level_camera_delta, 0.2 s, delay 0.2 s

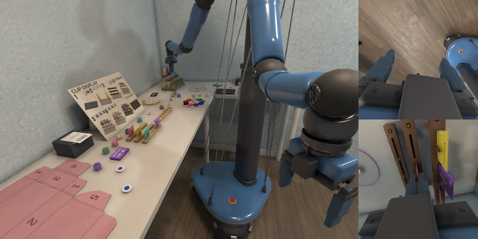R -89 319 1715, 0 100 0, -92 0 40, 5. L 239 327 277, 0 100 0, -34 0 94, 94. Base. Camera 473, -3 43 90, 100 7 0

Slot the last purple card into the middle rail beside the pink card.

R502498499500500500502 L500500500 B500500500
